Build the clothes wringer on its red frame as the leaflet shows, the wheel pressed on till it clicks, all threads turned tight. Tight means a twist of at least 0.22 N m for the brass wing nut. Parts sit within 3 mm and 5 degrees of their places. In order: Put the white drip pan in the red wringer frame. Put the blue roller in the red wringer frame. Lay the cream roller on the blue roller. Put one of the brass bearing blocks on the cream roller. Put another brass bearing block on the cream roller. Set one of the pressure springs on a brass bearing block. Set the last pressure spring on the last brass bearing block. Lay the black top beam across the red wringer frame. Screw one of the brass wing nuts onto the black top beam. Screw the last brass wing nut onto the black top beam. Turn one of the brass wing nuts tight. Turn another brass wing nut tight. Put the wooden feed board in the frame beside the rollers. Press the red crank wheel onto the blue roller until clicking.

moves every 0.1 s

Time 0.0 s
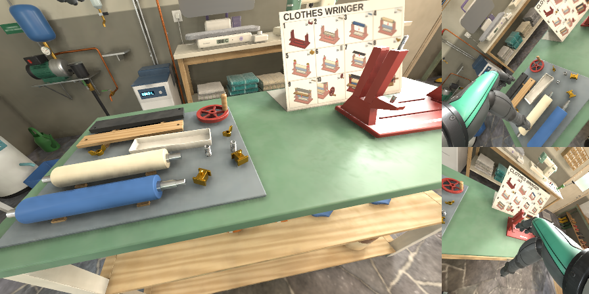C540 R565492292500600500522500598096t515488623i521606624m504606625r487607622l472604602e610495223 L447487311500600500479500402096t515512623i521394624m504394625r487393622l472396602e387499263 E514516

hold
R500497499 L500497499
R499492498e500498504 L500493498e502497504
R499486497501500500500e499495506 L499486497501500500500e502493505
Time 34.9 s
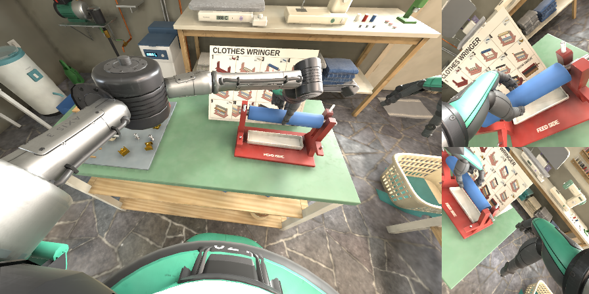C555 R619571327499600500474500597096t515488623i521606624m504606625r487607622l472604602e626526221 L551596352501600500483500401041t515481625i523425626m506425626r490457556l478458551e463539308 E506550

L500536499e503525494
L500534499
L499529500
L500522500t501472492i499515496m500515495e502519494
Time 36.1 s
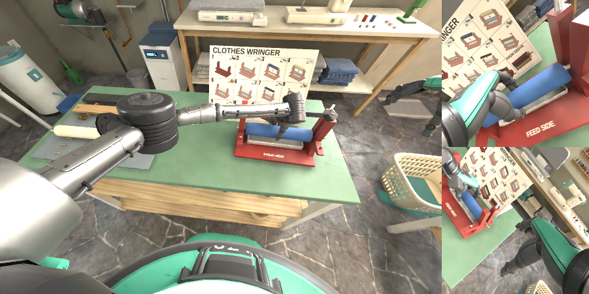C555 R619571327499600500474500597096t515488623i521606624m504606625r487607622l472604602e626526221 L551614352501600500483500401055t515488625i523418626m506418626r490458557l478459551e465552304 E506550

Lr500501504l501501504
L499493500r500502506
L500480500t500499499r500501505l501501503
L498463500
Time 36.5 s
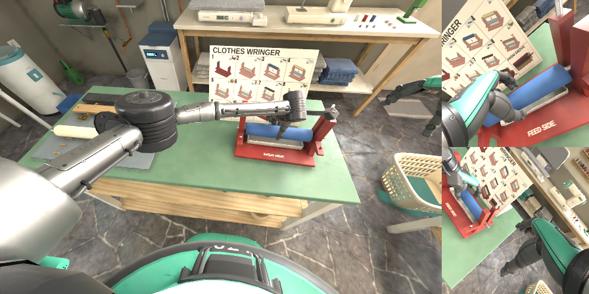C555 R619571327499600500474500597096t515488623i521606624m504606625r487607622l472604602e626526221 L551611352501600500483500401059t515490625i523416626m506416626r490460564l479461556e464551305 E506550

L495449500t500499500l501501503
L487443500t500502500i500499499m500499499r500500501l500500502e484475510
L478444501e477475511
L466451502t500501500e467479510
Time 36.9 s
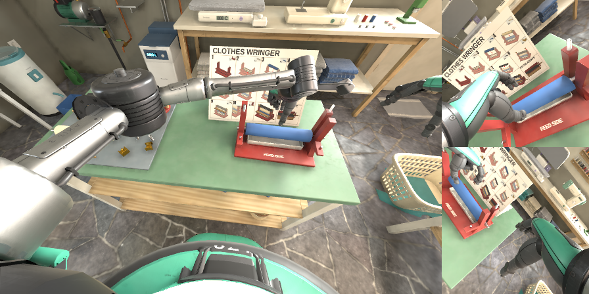C555 R619571327499600500475500597096t515488623i521606624m504606625r487607622l472604602e626526221 L547591353502600500484501401060t515491624i523416625m506415625r490460566l479461559e458542309 E506550

L456461503499499500500e458486508
L447470503e450489505
L440480503e445494501
L436487503e441497495
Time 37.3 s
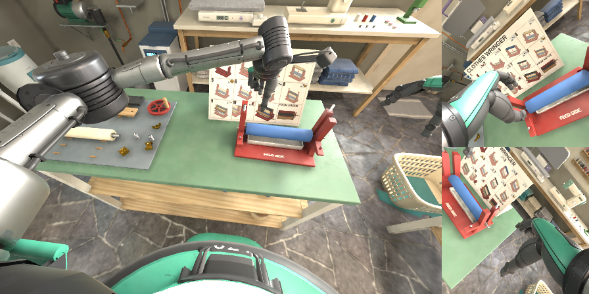C555 R619571327499600500474500597096t515488623i521606624m504606625r487607622l472604602e626526221 L527577354502600500485501401061t515491624i523415625m506415625r490460566l479461559e439537310 E506550

L434494503e441499490
L433499503499499501500e441500485
L433504503e443502480
L433506504e445502475
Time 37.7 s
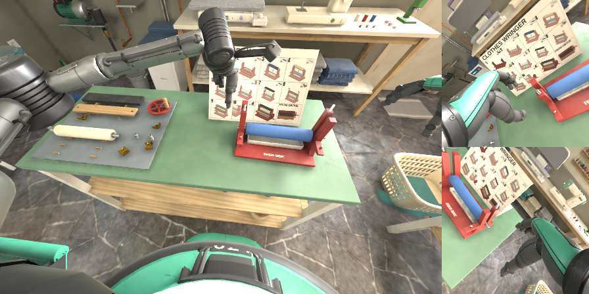C555 R619571327499600500474500597096t515488623i521606624m504606625r487607622l472604602e626526221 L501576355502600500485500401061t515491624i523415625m506415625r490460566l479461559e415537305 E506550

L433508504e447501470
L434511503e451501467
L435512503500499501500e456499465
L435515502e459498462
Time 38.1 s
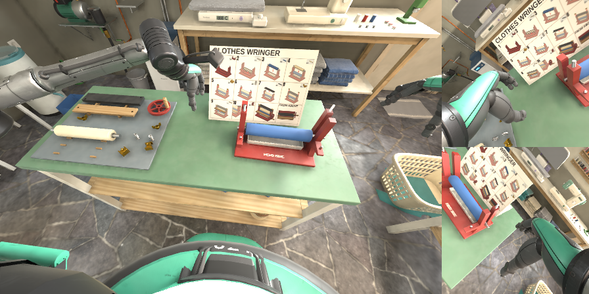C555 R619571327499600500474500597096t515488623i521606624m504606625r487607622l472604602e627526221 L475580356501600500486500401061t515491624i523415625m506415625r490460566l479461559e395538292 E506550

L435515503
L436516503
L436517503
L436517503500499501500
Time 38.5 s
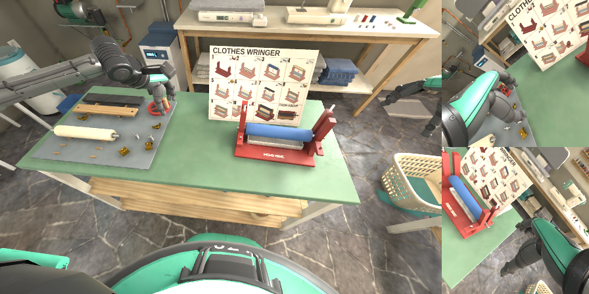C555 R619571327499600500474500597096t515488623i521606624m504606625r487607622l472604602e627526221 L449587357501600500486500401061t515491624i523415625m506415625r490460566l479461559e381537276 E506550

L436517503
L437517503
L437517503
L437517503
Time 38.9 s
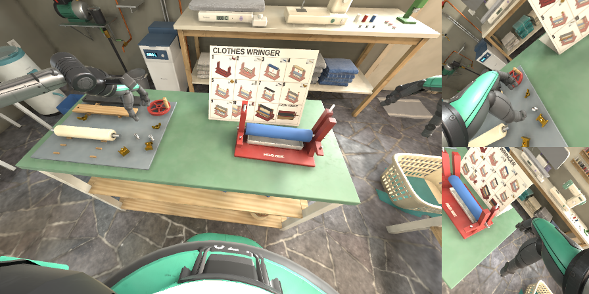C555 R619571327499600500474500597096t515488623i521606624m504606625r487607622l472604602e626526221 L423594358500600499487499401061t515491624i523415625m506415625r490460566l479461559e375534263 E506550

L437517504500499500500
L437517504
L438517504
L437517503
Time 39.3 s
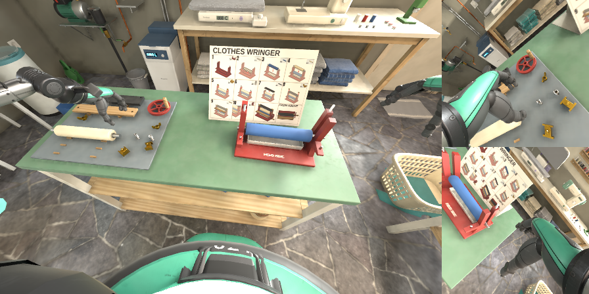C555 R619571327499600500474500597096t515488623i521606624m504606625r487607622l472604602e626526221 L398601359500600499487499401061t515491624i523415625m506415625r490460566l479461559e373532257 E506550

L437517503
L436517503
L437517504500499501500
L440516503
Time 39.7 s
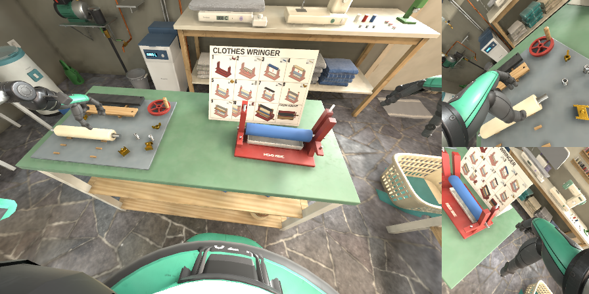C555 R619571327499600500474500597096t515488623i521606624m504606625r487607622l472604602e627526221 L372608360500600499488499401061t515491624i523415625m506415625r490460566l479461559e373534258 E506550

L445514502
L455512501e506507515
L467509502501500501500
L480504502
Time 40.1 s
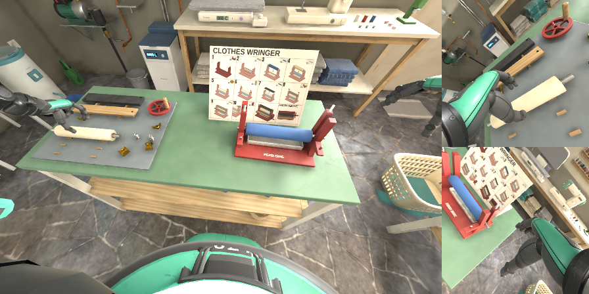C555 R619571327499600500474500597096t515488623i521606624m504606625r487607622l472604602e627526221 L353613361499600499488499401061t515491624i523415625m506415625r490460566l479461559e375537264 E506550

hold
L498500499
hold
hold
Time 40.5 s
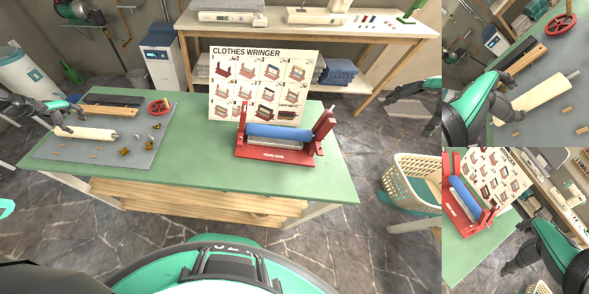C555 R619571327499600500475500597096t515488623i521606624m504606625r487607622l472604602e626526221 L351613361499600499488499401061t515491624i523415625m506415625r490460566l479461559e376538264 E506550

L500500500
hold
L500500501
L500501501
hold
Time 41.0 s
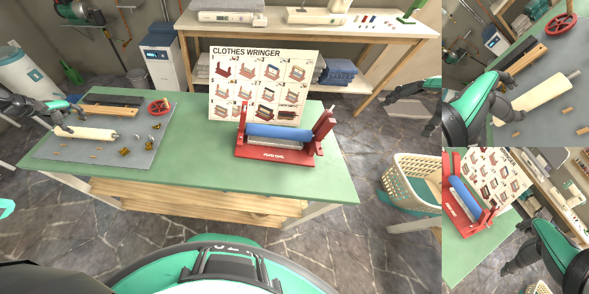C555 R619571327499600500474500597096t515488623i521606624m504606625r487607622l472604602e626526221 L351614361498600499488499401061t515491624i523415625m506415625r490460566l479461559e376538265 E506550

hold
hold
L501507499
L501515498
L500521498500500499500
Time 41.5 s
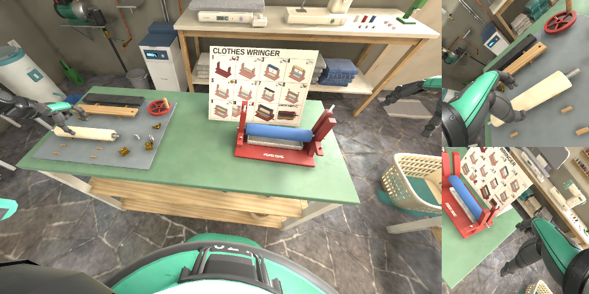C555 R619571328499600500474500597096t515488623i521606624m504606625r487607622l472604602e626526221 L351617361498600499488499401061t515491624i523415625m506415625r490460566l479461559e376539265 E506550

L500521499
L500519500
L500516500t500497500i500503500m500503500
L500510500t500495500i500506500m500505500
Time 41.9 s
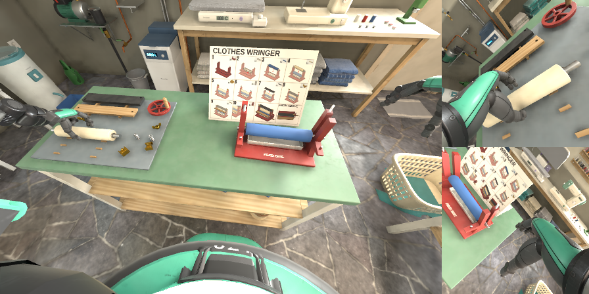C555 R619571327499600500474500597096t515488623i521606624m504606625r487607622l472604602e627526221 L351624360499600499488499401060t515491624i523416625m506415625r490460566l479461559e378543268 E506550

L500504500t500495500
Lt500495500i500505500m500505500
Lt500496500i500505500m500505500
L500500500t500496500
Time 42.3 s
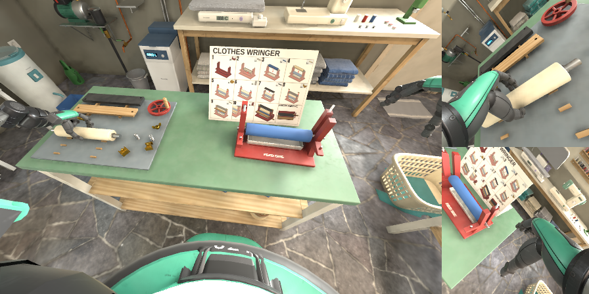C555 R619571327499600500474500597096t515488623i521606624m504606625r487607622l472604602e627526221 L351626361499600499488499401047t515485624i523423625m506422625r490460566l479461559e378544268 E506550

Lt500496500i500504500m500504500
Lt500501500i500499500m500504500
Lt501493499i500502500m500502500
Lt502479496i499509499m500508498r500500498l500499498
Lt503465490i499516497m500515495r500500497l501500497
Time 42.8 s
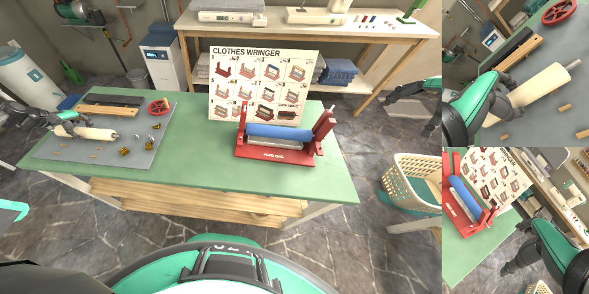C555 R619571327499600500474500597096t515488623i521606624m504606625r487607622l472604602e627526221 L351626361499600499488499401043t515482624i523424625m506424625r490460565l479461558e378544268 E506550

Lt503464489i499518496m500517494l501499497
Lt503464489i499520496m499519494r500500497l501499497
Lr500500497
L500493500l500500498
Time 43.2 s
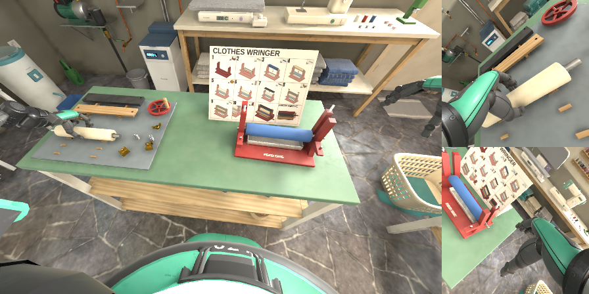C555 R619571327499600500474500597096t515488623i521606624m504606625r487607622l472604602e626526221 L351625361499600499488499401041t515482624i524425625m506425625r490460561l479460555e378544268 E506550

L500481499t503463488r500500497l500500498
L505465500
L515451499i498518495r500499497l500499498
L528446498
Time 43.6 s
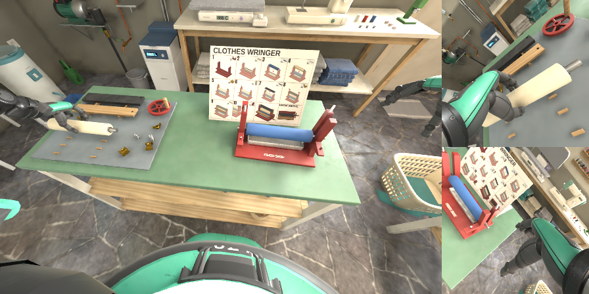C555 R619571327499600500474500597096t515488623i521606624m504606625r487607622l472604602e627526221 L355613360499600499488499401041t515482624i524426626m506425625r490459558l479460552e376538263 E506550

L540450497
L550457498t504463488r499499499l500499499
L556464497
L559467498
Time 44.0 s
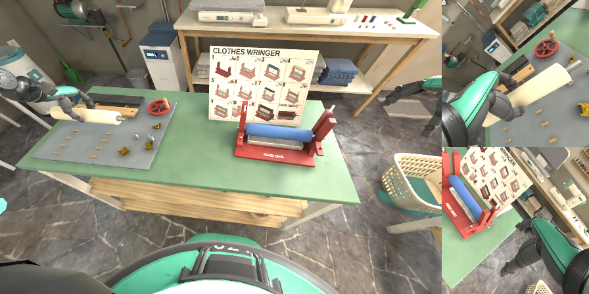C555 R619571327499600500474500597096t515488623i521606624m504606625r487607622l472604602e627526221 L375597360499600499489499401041t515482624i524426625m506425625r490458557l478458551e372531255 E506550

L560469497r500499499
L561472497500501499500
L561475497
L563477497
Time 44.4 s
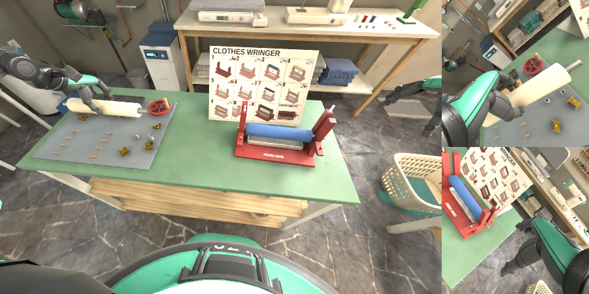C555 R619571327499600500474500597096t515488623i521606624m504606625r487607622l472604602e627526221 L399588359499600500488500401041t515482624i524426625m506425625r490458556l478458551e372530254 E506550

L564479497
L564480496
L563480496500501500500e507503524
L563481496
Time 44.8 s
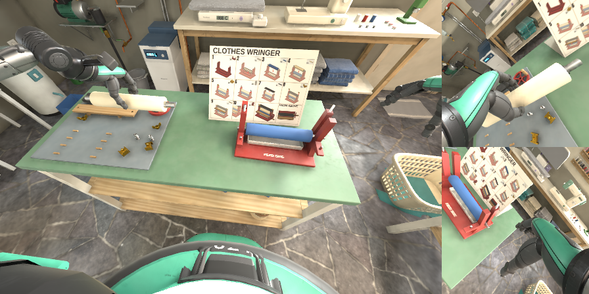C555 R619571327499600500474500597096t515488623i521606624m504606625r487607622l472604602e627525221 L424580358500600500487500401041t515482624i524426625m506425625r490458556l478458551e374532261 E506550

L563481497500501500500
L564483496
L564483497
L564484496500501500500
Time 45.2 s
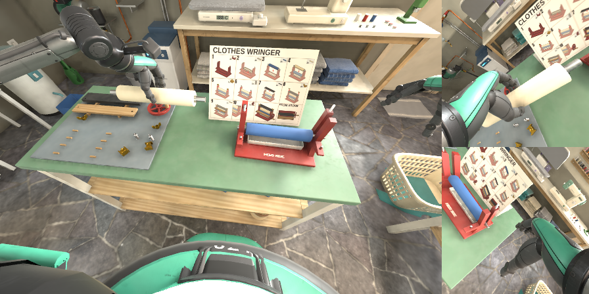C555 R619571327499600500474500597096t515488623i521606624m504606625r487607622l472604602e627526221 L450574357500600500487500401041t515482624i524426625m506425625r490458556l478458551e381534275 E506550

L564484496e531501542
L564485496e534498541
L564485496500501500500e539498540
L564486496e543498538
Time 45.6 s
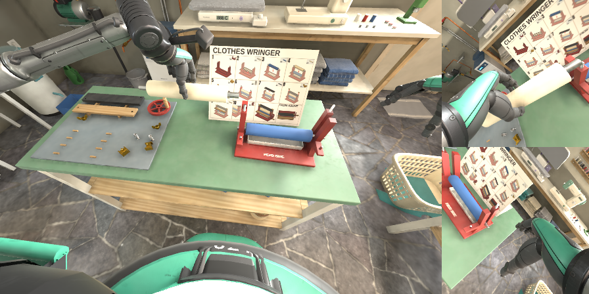C555 R619571327499600500475500597096t515488623i521606624m504606625r487607622l472604602e627526221 L475570356500600499486499401041t515482624i524426625m506425625r490458556l478458551e394534292 E506550

L564486496500501499500e547496535
L564487497e550495532
L564488496e553494528
L565488496e556493524
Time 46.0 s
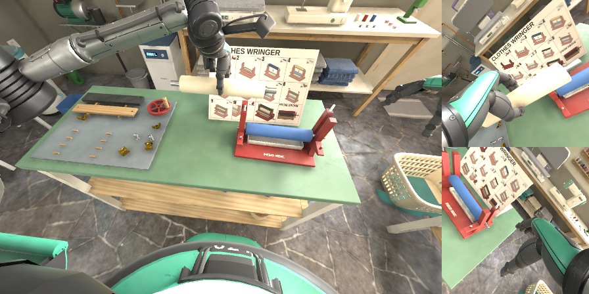C555 R619571327499600500474500597096t515488623i521606624m504606625r487607622l472604602e626526221 L501566355501600499485499401041t515482624i524426625m506425625r490458556l478458551e414533305 E506550

L564489496501501500500e559492519
L564491496e560493514
L564493495e559493508
L564496495e560493503
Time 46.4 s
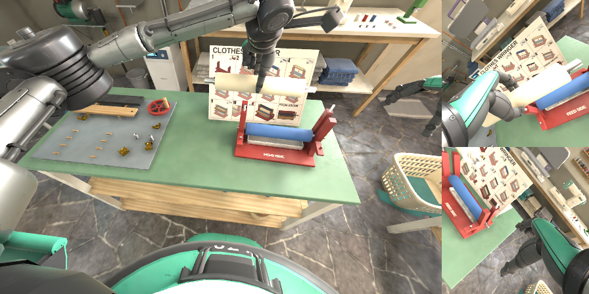C555 R619571327499600500475500597096t515488623i521606624m504606625r487607622l472604602e626526221 L527564354500600499485499401041t515482624i524426625m506425625r490458556l478458551e438530311 E506550

L564499496t505463487r500499499e561494498
L558506497e555498494
L548513497e545496492
L533522498e530497493
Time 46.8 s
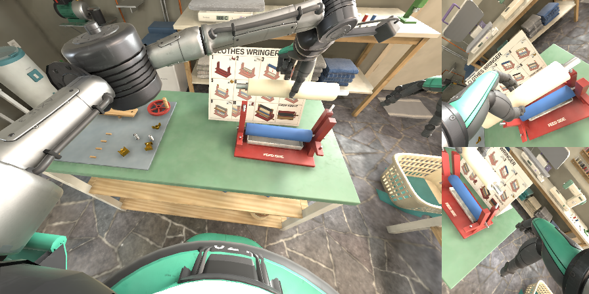C555 R619571327499600500474500597096t515488623i521606624m504606625r487607622l472604602e626526221 L549568353500600500485500401041t516482624i524425625m506425625r490457556l478458551e460529309 E506550

L516530499e513505496
L504532500e503513499
L498527501e498513500
L498517500t502464488i498520495m500518493e497510500
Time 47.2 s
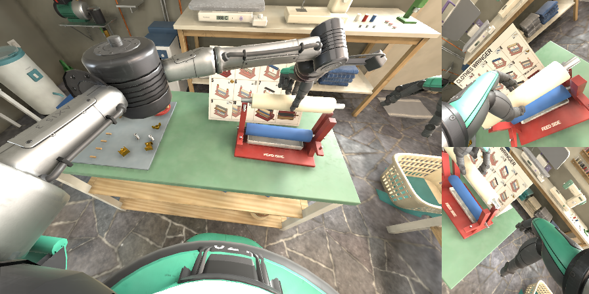C555 R619571327499600500474500597096t515488623i521606624m504606625r487607622l472604602e626526221 L552580353500600500484500401041t517481624i524425625m506425625r490457556l478458551e465532308 E506550

Le497504500
L500499499
hold
hold
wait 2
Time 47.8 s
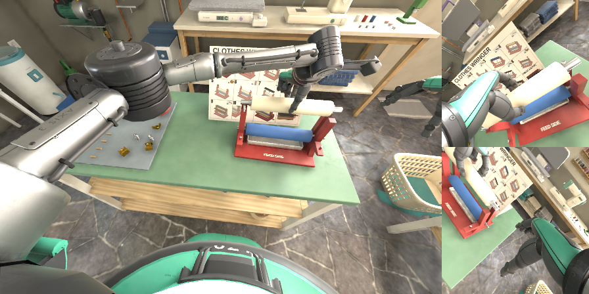C555 R619571327499600500474500597096t515488623i521606624m504606625r487607622l472604602e626526221 L552582353500600500484500401041t516482624i524425625m507425625r490457556l478458551e464533308 E506550

hold
L499496499
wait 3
L499500499500501501500
L498503499500502501500
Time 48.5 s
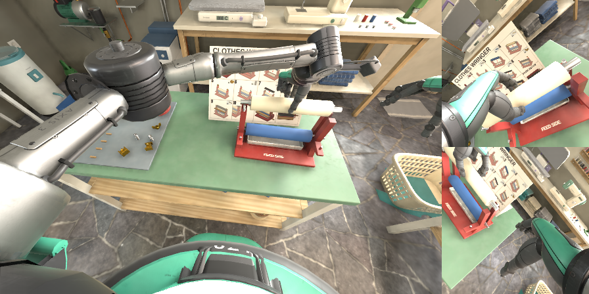C555 R619571327499600500474500597096t515488623i521606624m504606625r487607622l472604602e626526221 L552582352500600500484500401041t516482624i524425625m507425625r490457556l478458551e464533308 E506550

L498506499
L499506499500501500500
L500507499
L500506499
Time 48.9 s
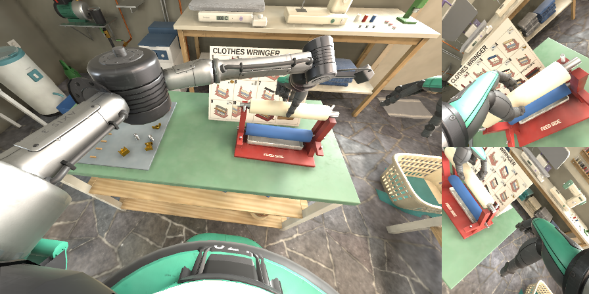C555 R619571327499600500474500597096t515488623i521606624m504606625r487607622l472604602e626526221 L552586352499600500482500402041t516482624i524425625m507425625r490457556l478458551e464535308 E506550

L499506499t501464488i498519495
L499505499
L499503500
hold
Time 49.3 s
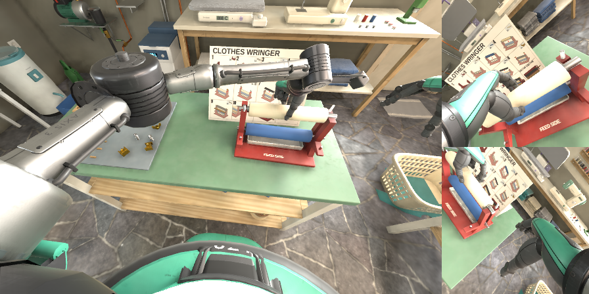C555 R619571327499600500474500597096t515488623i521606624m504606625r487607622l472604602e626526221 L551589352500600500482500402041t515482624i523425625m507425625r490457556l478458551e464537308 E506550

hold
hold
L500505499
L500515499500500501500e503504499
L500524499e505508498
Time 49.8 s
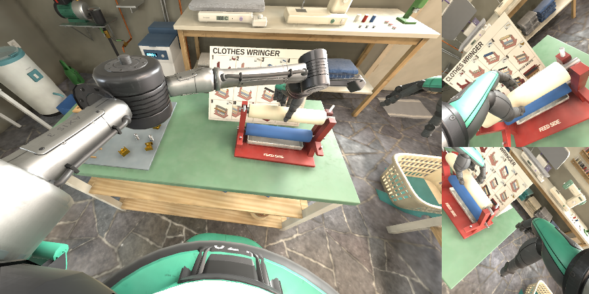C555 R619571327499600500474500597096t515488623i521606624m504606625r487607622l472604602e626526221 L552592352499600500483500402041t515482624i523425625m507425625r490457556l478458551e464538307 E506550

L501525499500500502500e505509497
L501521499e505509497
L500517498t501472493i499515497m499514495e503507498
L500508499501500500500t500490499i500505500m500505499
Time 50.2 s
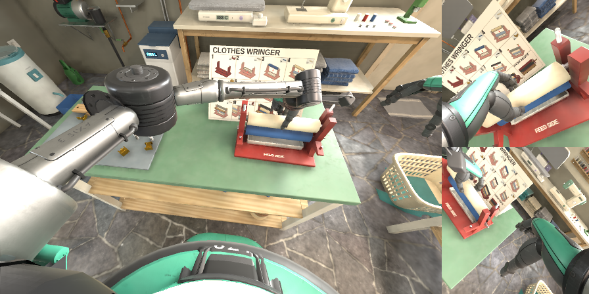C555 R619571327499600500474500597096t515488623i521606624m504606625r487607622l472604602e626526221 L552601352497600500483499402041t515482624i523425625m507425625r490457556l478458551e466541306 E506550

L499503499t500501500i500499500m500499500
Lt500501500
Lt500501500i500498500m500498500
Lt500501500i500498500m500498500
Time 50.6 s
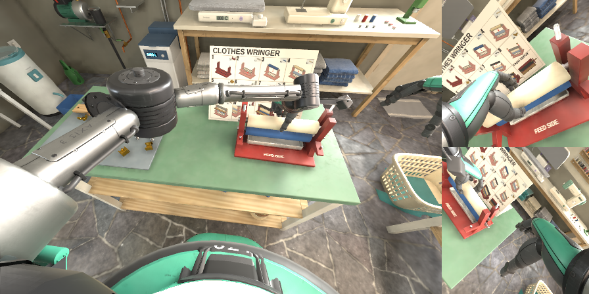C555 R619571327499600500475500597096t515488623i521606624m504606625r487607622l472604602e626526221 L552602352497600500483500402046t516484625i524423626m507423626r490457556l478458551e466542306 E506550

Lt500506500i500494500m500495500r500501501l500501501
Lt500508500i500492500m500492500r500501502
Lt500505500i500494500m500495500r500502506l500502505
Li500499500r500501504l500501504
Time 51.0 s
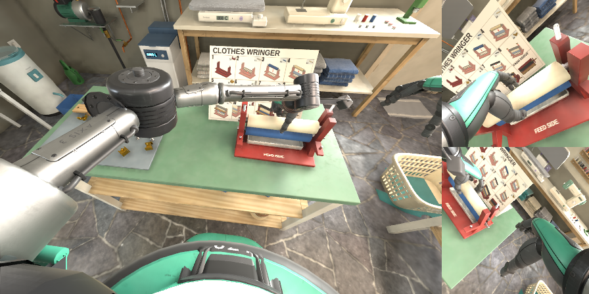C555 R619571327499600500474500597096t515488623i521606624m504606625r487607622l472604602e626526221 L552602352497600500483500402060t515491625i524416626m507416626r490458558l478460553e466542306 E506550

Lt500499500r500501507l501502504
Ll501501504
L501500500r500501504
hold
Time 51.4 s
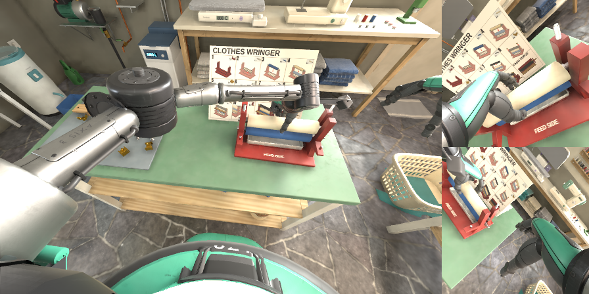C555 R619571327499600500474500597096t515488623i521606624m504606625r487607622l472604602e626526221 L552602352497600500483500402058t515490625i524417626m507416626r490460565l479461558e466542306 E506550

Ll500499501
hold
Ll500500501
hold
L500496500
L500489500
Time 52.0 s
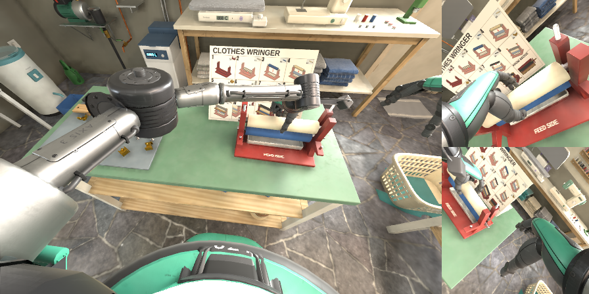C555 R619571327499600500474500597096t515488623i521606624m504606625r487607622l472604602e626526221 L552602352497600500483500402058t515490625i524417626m507416626r490460566l478461560e466542306 E506550

L500484500
L500484499
L500488500
hold
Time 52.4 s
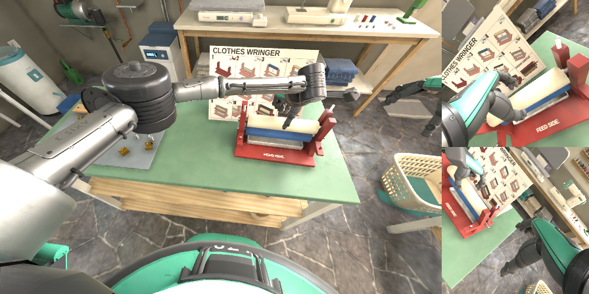C555 R619571327499600500474500597096t515488623i521606624m504606625r487607622l472604602e626526221 L552597352497600500483500402058t515490625i524417626m507416626r490460566l478461560e466540307 E506550

hold
hold
hold
Lt499502500i499497500m499506498
Lt500509501i497489501m498519489
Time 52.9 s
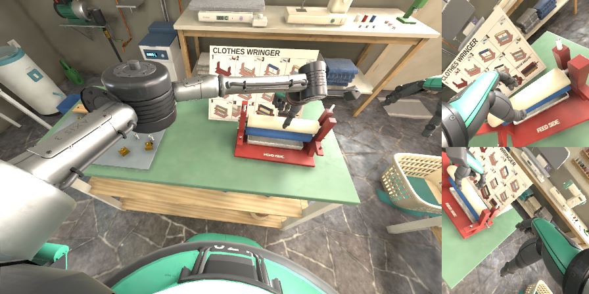C555 R619571327499600500474500597096t515488623i521606624m504606625r487607622l472604602e626526221 L552596352497600500483500402058t515491625i523415626m506420624r490460566l478461560e466539307 E506550

Lt500517500i494482500m499537468
Lt500519498i493482498m500533460
Lm501519463
Lt500507498m501505479
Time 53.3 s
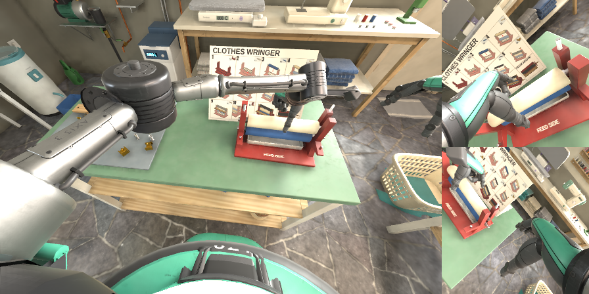C555 R619571327499600500474500597096t515488623i521606624m504606625r487607622l472604602e626526221 L552596352497600500483500402069t515510623i516396624m506456580r490460566l478461560e466539307 E506550

hold
Lm500500497
hold
Lm500500499
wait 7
L497487499t500490502i499505501
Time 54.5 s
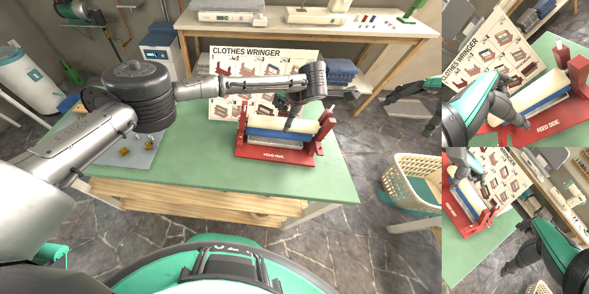C555 R619571327499600500474500597096t515488623i521606624m504606625r487607622l472604602e626526221 L552596352497600500483500402071t515513623i516396624m506457574r490460566l478461560e466539307 E506550

L492475499500501500500t500484502i499511501
L479467498500502500500t500485501i500512500
L466469497500503500500t500489500e460485510
L452474497500503500500t500491499i500508499e446486509
